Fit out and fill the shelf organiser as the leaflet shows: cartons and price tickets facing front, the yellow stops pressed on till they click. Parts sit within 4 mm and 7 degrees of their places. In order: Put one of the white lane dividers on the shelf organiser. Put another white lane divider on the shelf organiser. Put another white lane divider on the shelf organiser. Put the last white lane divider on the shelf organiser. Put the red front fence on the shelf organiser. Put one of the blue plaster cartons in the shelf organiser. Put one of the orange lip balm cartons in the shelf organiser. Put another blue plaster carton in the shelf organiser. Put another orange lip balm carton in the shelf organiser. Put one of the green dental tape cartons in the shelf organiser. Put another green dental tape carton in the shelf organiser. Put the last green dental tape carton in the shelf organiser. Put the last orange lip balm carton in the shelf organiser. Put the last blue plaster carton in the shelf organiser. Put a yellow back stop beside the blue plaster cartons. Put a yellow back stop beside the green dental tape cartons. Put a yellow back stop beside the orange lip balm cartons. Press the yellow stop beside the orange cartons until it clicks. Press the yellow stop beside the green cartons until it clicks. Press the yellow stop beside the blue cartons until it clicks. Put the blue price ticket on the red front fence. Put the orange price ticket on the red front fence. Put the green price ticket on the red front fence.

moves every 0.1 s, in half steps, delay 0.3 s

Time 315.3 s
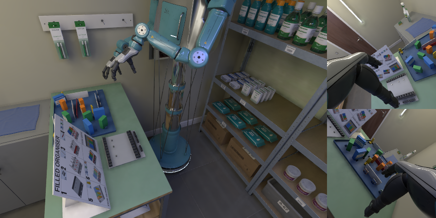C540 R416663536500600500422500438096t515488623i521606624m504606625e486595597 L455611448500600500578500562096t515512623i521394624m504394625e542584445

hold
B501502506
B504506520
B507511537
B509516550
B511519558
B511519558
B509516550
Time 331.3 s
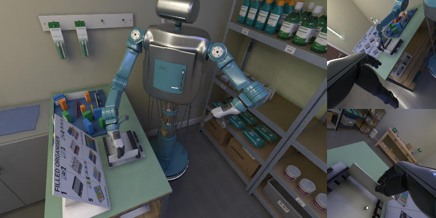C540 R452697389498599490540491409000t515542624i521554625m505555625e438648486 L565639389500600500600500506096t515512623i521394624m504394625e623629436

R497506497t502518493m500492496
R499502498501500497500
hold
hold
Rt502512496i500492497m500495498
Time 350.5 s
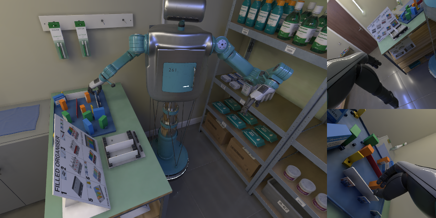C540 R387688513480594529409494458014t515532625i521561626m505561625e460622566 L620639425500600500585500553096t515512623i521394624m504394625e649629494

hold
hold
hold
R498486501492500497500e515502500
R498476501483500492500e528500503
R499480503469500485500e532496503
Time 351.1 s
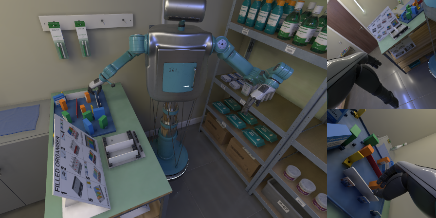C540 R387688513480594529409494458014t515532625i521561626m505561625e460621565 L621639426500600500584500554096t515512623i521394624m504394625e649629495

R497490503459500481500e530494504
R494498505453500479500e521494504
R493502503453500479500e512498501
R495504502454500481500e502500499
R495510502459500483500e494498501
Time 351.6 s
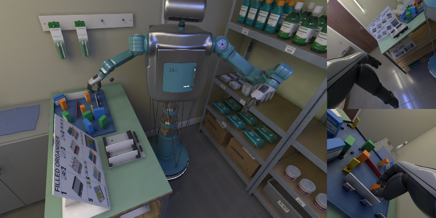C540 R387684513490599508409494460014t515532625i521561626m505561625e466620566 L621639426500600500584500554096t515512623i521394624m504394625e649629495

R495514502468500488500e491500500
R498518501478500490500e488502499
R500512500489500494500e493502499
Re498500501
hold
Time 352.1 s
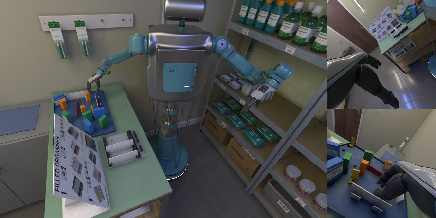C540 R386686512505596471408493462014t515532625i521561626m505561625e466620566 L621639426500600500584500554096t515512623i521394624m504394625e649629495

hold
R501516497e496500500
R503532497498500501500e490502498
R501546497e483504497
R502554499e478508495
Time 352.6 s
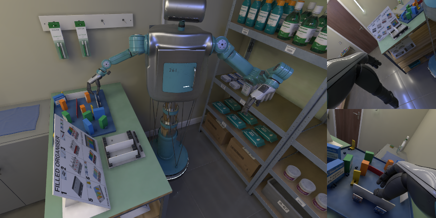C540 R386687512508594466408494462014t515532625i521561626m505561625e465620566 L621639426500600500584500554096t515512623i521394624m504394625e649629495

R502548499e480510494
R500532500e487508495
R500516500
R500506500
hold
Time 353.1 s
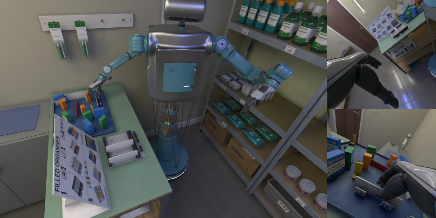C540 R386699511507593465408493462014t515532625i521561626m505561625e461622565 L621639426500600500584500554096t515512623i521394624m504394625e649629495

hold
Rt500504500i500496500m499497500
Rt500507500i500494500m499495500
Ri500494500m500495500
Rt500506500i500493500m500494500
Rt500506500i500494500m500494500
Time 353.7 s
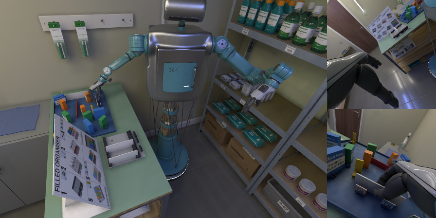C540 R386701512507594465408493462014t515532625i521561626m504561626e460622565 L621639426500600500584500554096t515512623i521394624m504394625e649629495

Rm500494499
Rt500506498i500495498m500499499
Rt501512495i499493496m500499497
Rt502516493i499491495m501498497
Rt502515494i499492496m501496498
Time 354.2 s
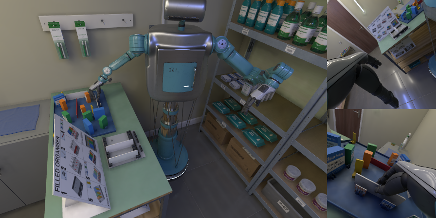C540 R386701512507594465408493462000t515539626i521554627m504554626e460622565 L621639426500600500584500554096t515512623i521394624m504394625e649629495

Ri499490496m501494498
Rm500494498
hold
R500496500
R500478500e505488506
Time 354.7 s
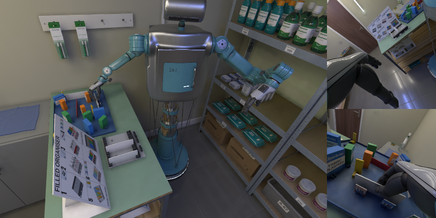C540 R386701512507594465408493462000t515541624i521554625m505555625e460622565 L621639426500600500584500554096t515512623i521394624m504394625e649629495

R500454500e517488508
R505422491500496500500e532490508
R512398479500488500500e535494504
R532402450500470500500e519494503
R551422418500454500500e494496501
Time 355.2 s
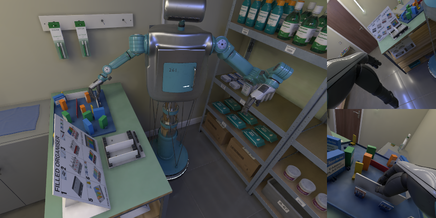C540 R386696511507594465408493462000t515541624i521553625m504554625e462621566 L621639426500600500584500554096t515512623i521394624m504394625e649629495

R563450397500442500500e469500499
R569472386500436500500
R574486381499434498500
R576492380499434498500e425544466
R575494383499434498500e433582438
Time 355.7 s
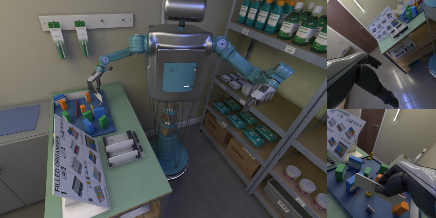C540 R396674496517594470424493435000t515541624i521553625m504554625e464619566 L621639426500600500584500554096t515512623i521394624m504394625e649629495

R574494381499434498500e420578424
R573494379500434500500e397550417
R574498381500434500500e385532405
R573512384499436498500e391526389
R571532389499440498500
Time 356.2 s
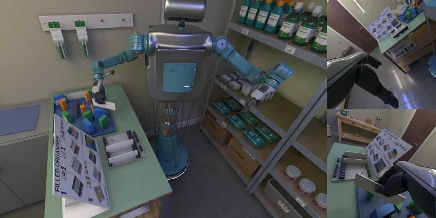C540 R417672464532594486475494403000t515541624i521553625m504554625e444632555 L621639426500600500584500554096t515512623i521394624m504394625e649629495

R558562410497452499500
R540586438498466501500
R521586469498482501500
R508568490
R502538499
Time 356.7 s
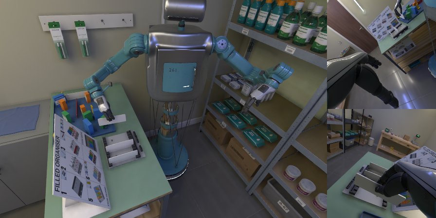C540 R435679436534594505531494405000t515541624i521553625m504554625e419640526 L621639426500600500584500554096t515512623i521394624m504394625e649629495

hold
hold
hold
R501502502499502503500
R504506505495504509500
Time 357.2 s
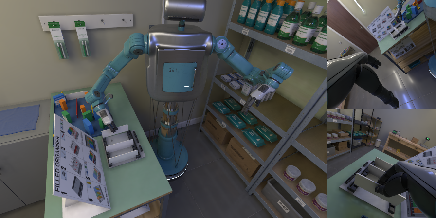C540 R438693431534594507538493408000t515541624i521553625m504554625e420644519 L621639426500600500584500554096t515512623i521394624m504394625e649629495

R506508504493504510500
R503510503
R500512500
R500512500
R502510499
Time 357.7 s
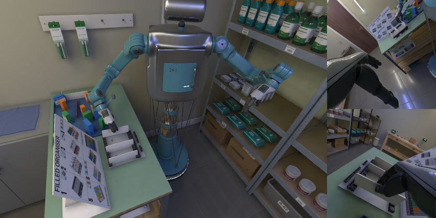C540 R438694432529596503536492407000t515541624i521553625m504554625e421645522 L621639426500600500584500554096t515512623i521394624m504394625e649629495

R503506501
R503506501
R501510502502500499500
R497512499503500497500
R495512498504500494500
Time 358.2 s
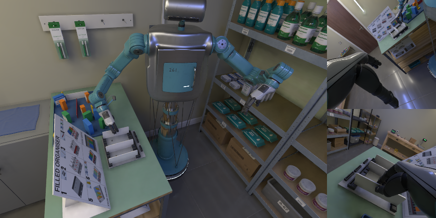C540 R439697432529596503536492407000t515541624i521553625m504554625e422645522 L621639426500600500584500554096t515512623i521394624m504394625e649629495

R497510497504500494500
R497508499502500495500
hold
R498502501
hold
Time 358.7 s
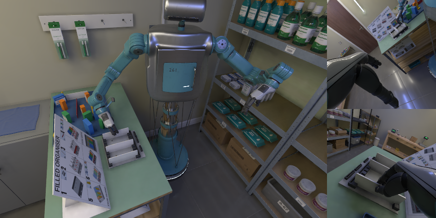C540 R438700432533594506536493407000t515541624i521553625m504554625e422646520 L621639426500600500584500554096t515512623i521394624m504394625e649629495

hold
Rt501509497i500493498m500497499
Rt500502500i500498500m500499500
Rt500499500i500501500m500501500
Rt500499500i500502500m500502500
Rt500498499i500502499
Rt500498500i500503500m500503500
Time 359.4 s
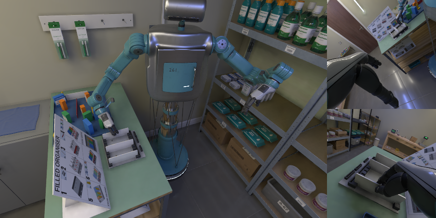C540 R438700432534594506536493407000t515540625i521554626m504555626e422646520 L621639426500600500584500554096t515512623i521394624m504394625e649629495

Rt500494500i500506500m500506500
Rm500504500
Rm500503500
hold
hold
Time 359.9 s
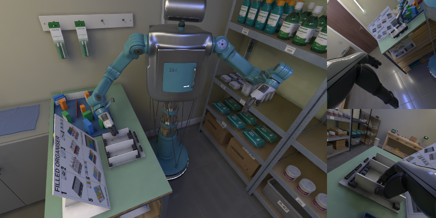C540 R438700432534594506536493407009t515536624i521559626m504560625e422646520 L621639426500600500584500554096t515512623i521394624m504394625e649629495

hold
R500496500
R500486500
R500474500
R500466500
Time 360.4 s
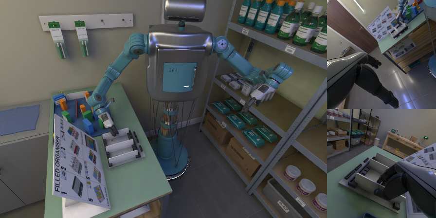C540 R438700432534594506536493407014t515533624i521561626m504561626e422646520 L621639426500600500584500554096t515512623i521394624m504394625e649629495

R500466500
R500480500
hold
hold
hold
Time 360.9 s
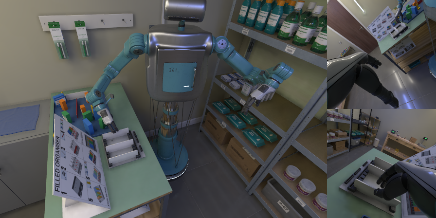C540 R438693432533594506536493407014t515533624i521562626m504561626e420644521 L621639426500600500584500554096t515512623i521394624m504394625e649629495

R500496500 L500494500e503490503
R500484500e496482500 L500482500e508472507
R500468500e492464501 L500468500e509454509
R500456500e490452502 L500456500e508444507
R500446500e490448502 L500446500e509440505
R500448500e492452501 L500448500e506444504
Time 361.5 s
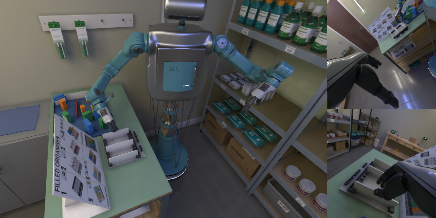C540 R438690432534594506536493407014t515533624i521562626m504561626e420642521 L621636426500600500584500554096t515512623i521394624m504394625e650626496

R500456500e494454501 L500456500e504450505
R500460500e494456501 L500460500e502452505
R500460500e496456500 L500460500e502454505
R500458500e496456502 L500458500e502452504
R500460500e496456502 L500460500e502452504
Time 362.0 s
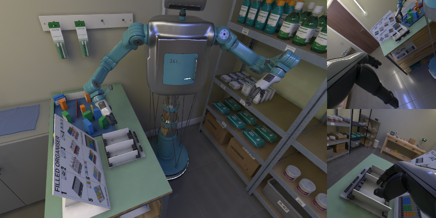C540 R438677432534594506536493407014t515533624i521562626m504561626e417629521 L621623426500600500584500554096t515512623i521394624m504394625e652611497

R500460500e496456500 L500460500e502452504
R500462500e496456500 L500462500e502452505
R500470500e497458499 L500470500e503456507
R500484500e499472498 L500484500e501470508
Re500488500 Le502486504
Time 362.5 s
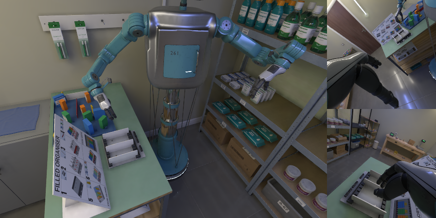C540 R438666432534594506536493407014t515533624i521562626m504561626e416617521 L621612426500600500584500554096t515512623i521394624m504394625e652598498

hold
hold
hold
R497498503500502500500i500499500m500499500 L500498500
R484502514503516501500t500499500i500500499m500501500
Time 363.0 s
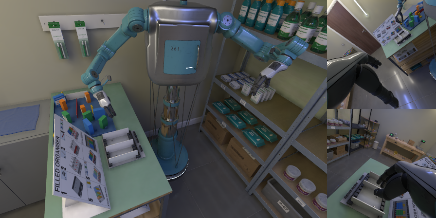C540 R438663432534594506536493407014t515533624i521562626m504561626e416611521 L621609426500600500584500554096t515512623i521394624m504394625e653592499

R465506529506532504500
R442512552511552504500i500501500m500501500
R424514569512570503500
R414518581512582501500
R409520585513586501500
R405520587513586499500e588510559
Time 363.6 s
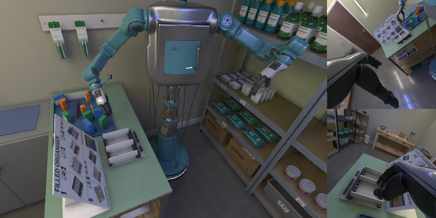C540 R431664438533594503514498401015t515532624i521561625m504562626e419610530 L621609426500600500584500554096t515512623i521394624m504394625e653591499

R406522588508586499500
R408524592505588498500
R409522594505590498500
R411522595504588498500
R411524595502588499500e555530486
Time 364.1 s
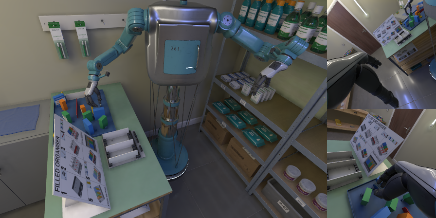C540 R406669460530595487440508420015t515532624i521562626m504562626e440611549 L621609426500600500584500554096t515512623i521394624m504394625e653591499

R413526594501588502500e527516492
R414524596500588504500e507508492
R414522596501588506500e499512483
R417522594501588508500e496528462
R417522592503588512500e494544439
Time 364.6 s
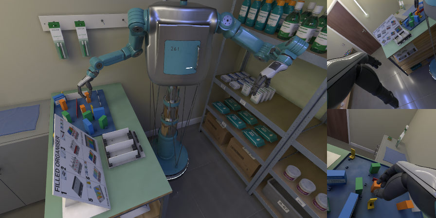C540 R382675486513594470401511490015t515532624i521562626m504562626e456617549 L621609426500600500584500554096t515512623i521394624m504394625e653592499

R418524592506586513500e481548423
R424526589509584511500e462540416
R430526582512578512500e443526418
R444528560511558510500
R464528536507538506500
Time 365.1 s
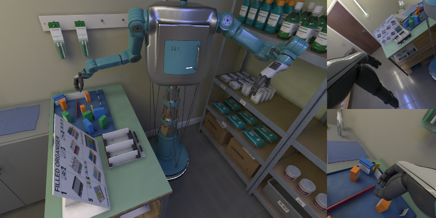C540 R358681512481594473423503564015t515532624i521562626m504562626e453624538 L621609426500600500584500554096t515512623i521394624m504394625e653592499

R483518516503518503500
hold
hold
hold
hold
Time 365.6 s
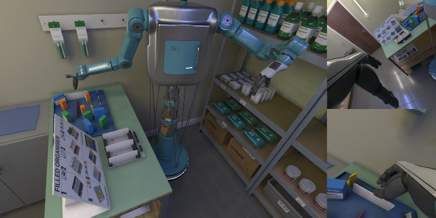C540 R345687528466594491460494592015t515532624i521562626m504562626e442627524 L621609426500600500584500554096t515512623i521394624m504394625e653592499

hold
R499502498500502500500
hold
R499500498
hold
hold
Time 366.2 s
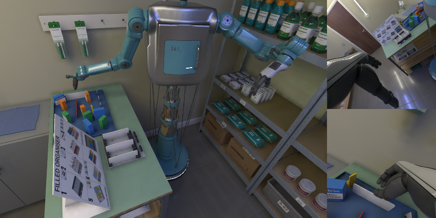C540 R345687528466594492461494592015t515532624i521562626m504562626e441627523 L621609426500600500584500554096t515512623i521394624m504394625e653592499

hold
R499516498500498500500
R499532498
R499548498
R498554501
R500546500
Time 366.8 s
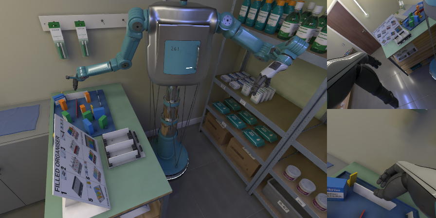C540 R345690527466594492460494592015t515532624i521562626m504562626e441627523 L621609426500600500584500554096t515512623i521394624m504394625e653592499

R500532500
R500516500
R500506500
hold
hold
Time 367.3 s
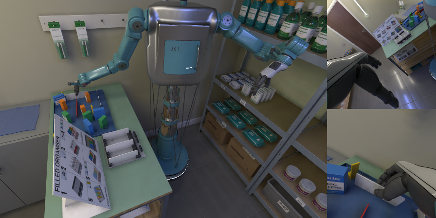C540 R345701527466594492460494592015t515532624i521562626m504562626e437627518 L621609426500600500584500554096t515512623i521394624m504394625e653592499

hold
hold
R501500502
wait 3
Rt500506500i500494500m500494500
hold
Ri500494500m500494500
Rt500505500i500493500m500494500
Rt500505500i500494500m500494500
Rt500505500
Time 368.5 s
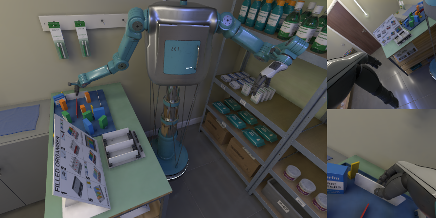C540 R345701527466594492460494592008t515535625i521558626m504558626e436627518 L621609426500600500584500554096t515512623i521394624m504394625e653592499

Rt501504498i500495498m500499498
Rt501509496i499493497m500498497
Rt502514494i499491496m501496497
hold
R500498500
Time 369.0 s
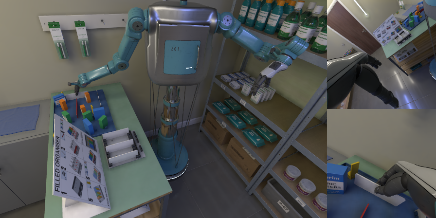C540 R345701527466594492460493592000t515538625i521553626m504553626e436627518 L621609426500600500584500554096t515512623i521394624m504394625e653592499

hold
hold
R500480500
R500454500
R500422500
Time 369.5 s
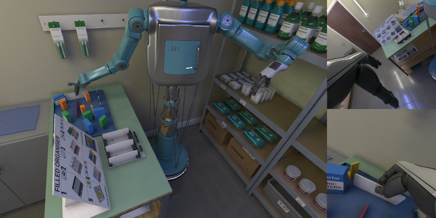C540 R345701527466594492460494592000t515540624i521552626m505554625e437627518 L621609426500600500584500554096t515512623i521394624m504394625e653592499

R504396498500496500500
R518386481498482496500e537494553
R536392462497462493500e543486566
R559420436495440489500e553480573
R575450418493422485500e552472577
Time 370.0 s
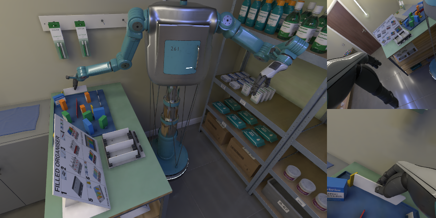C540 R345685527466594492459493591000t515540624i521552626m505554625e442627523 L621609426500600500584500554096t515512623i521394624m504394625e653592499

R585478407493412485500e543464575
R588494403496410486500e521450576
R589502401499410487500e502446567
R589504401500410489500
R588504399500412491500
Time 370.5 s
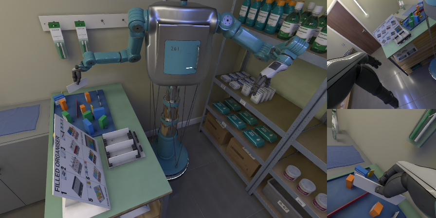C540 R362667509485595474416502555000t515540624i521552626m505554625e455621542 L621609426500600500584500554096t515512623i521394624m504394625e653591499

R590504398499412494500
R590504398500412496500
R590504398498414496500
R592506397497414499500
R592506397496414500500e436506461
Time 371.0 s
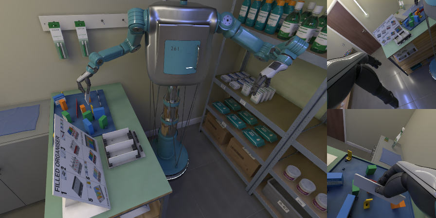C540 R386667482515596476403509477000t515540624i521552626m505554625e450610554 L621609426500600500584500554096t515512623i521394624m504394625e653591499

R592504397493416499500e435516444
R594504396491416500500e419506431
R592506397488416499500e410498413
R590512398488418497500e417502395
R589526401486420493500e434512378
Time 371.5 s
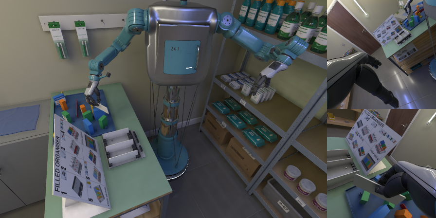C540 R411669455528596492448508415000t515540624i521552626m505554625e432608547 L621609426500600500584500554096t515512623i521394624m504394625e653592499

R583542408487426491500e463526370
R563568426488442492500e500542384
R542590446491460495500
R523586472495480498500
R507564490497494499500
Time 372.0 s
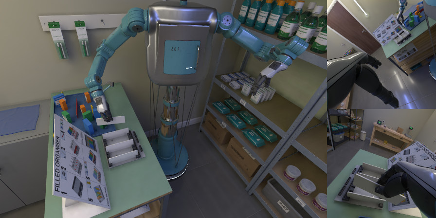C540 R436674429533594505520498402000t515540624i521552626m505554625e414611519 L621609426500600500584500554096t515512623i521394624m504394625e653591499

R500536500
hold
R500502500
hold
hold
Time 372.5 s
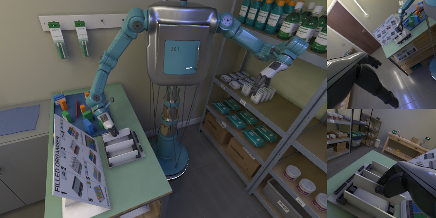C540 R441693422534594508538494408000t515540624i521552626m505554625e421620504 L621609426500600500584500554096t515512623i521394624m504394625e653592499

hold
R500502500501502497500
R500506500501508493500
R500510500503510492500
R498512501
R500510500
R500510500
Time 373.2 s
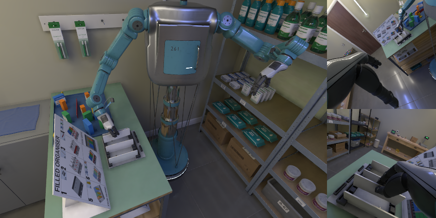C540 R442693422537593507535493407000t515540624i521552626m505554625e422621504 L621609426500600500584500554096t515512623i521394624m504394625e653592499

R499510498
R497508499
R497508499498500501500
R498510501
R501510502498500505500
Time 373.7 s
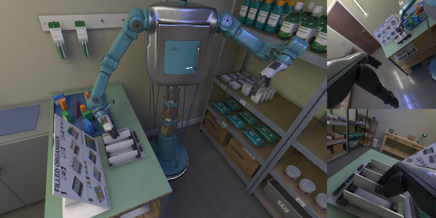C540 R442696422538592507533493406000t515540624i521552626m505554625e424622503 L621609426500600500584500554096t515512623i521394624m504394625e653592499

R503510501
R503510501498500505500
R503510501496500506500
R503506501
hold
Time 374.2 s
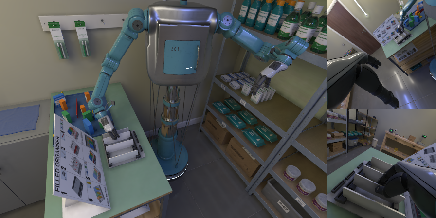C540 R442699422536593506533493406000t515540624i521552626m505554625e425623502 L621609426500600500584500554096t515512623i521394624m504394625e653592499

hold
Rt501507498i500496499m500497499
Rt499500500i500499500m500499500
Rt500499500i500501500m500501500
Rt500498500i500501500m500502500
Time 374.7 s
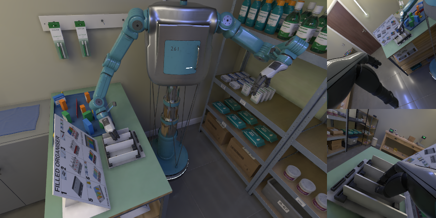C540 R442700422534594504533492406000t515540624i521552626m505554625e425623503 L621609426500600500584500554096t515512623i521394624m504394625e653592499

Rt500498500i500503500m500503500
Rt500498500i500503500m500503500
Rt500495500i500508500m500506500
hold
Ri500505500
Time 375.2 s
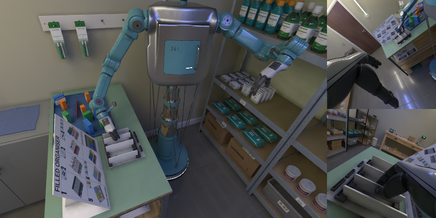C540 R442700422534594504533492406004t515537624i521555626m505556626e425623503 L621609426500600500584500554096t515512623i521394624m504394625e653592499

Ri500501499
hold
hold
R500492500
R500474500
R490456511499506503500
